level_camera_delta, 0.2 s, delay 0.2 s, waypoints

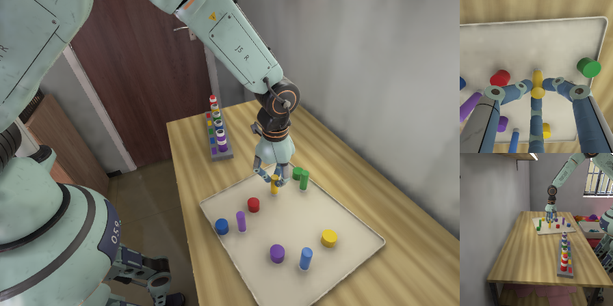R 69 475 425, 0 100 0, 100 0 -4, 18, tips 0 -15 147, 16 9 147, -15 9 148. Base. Camera 551, -7 66 75, 99 11 0

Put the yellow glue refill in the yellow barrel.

R500500500501500500483t500510494i488494493m513492492 B500500500
